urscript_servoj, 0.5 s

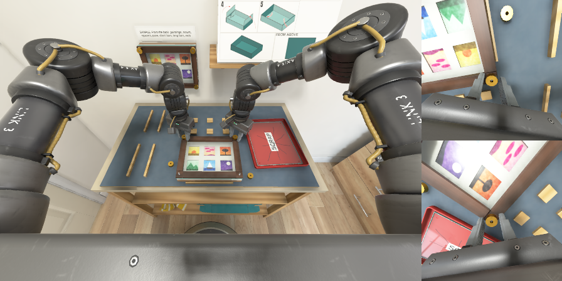R joints 107 8 -129 93 -53 15 -147, 545 -116 75, 0 0 -100, 64 77 0, 32. L joints 99 14 -112 90 -70 8 142, 547 128 76, 0 0 -100, 41 91 0, 32. Torso joints 706. Base. Head 0 53. Camera 125 0 594, 61 0 -79, 0 -100 0
servoj([1.8716, 0.1453, -2.2502, 1.6182, -0.9233, 0.2668, -2.5644]) # right
rq_move(180) # right
servoj([1.7222, 0.2478, -1.9630, 1.5774, -1.2169, 0.1410, 2.4735]) # left
rq_move(180) # left
set_torso([0.706])
set_base([0.000, 0.000, 0.0000])
set_head([0.0012, 0.9182])

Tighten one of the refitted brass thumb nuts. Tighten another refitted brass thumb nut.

servoj([1.8774, 0.1400, -2.2631, 1.6193, -0.9093, 0.2720, -2.6490]) # right
rq_move(255) # right
servoj([1.7150, 0.2533, -1.9494, 1.5793, -1.2275, 0.1340, 2.5529]) # left
rq_move(255) # left
set_base([0.000, 0.000, 0.0002])
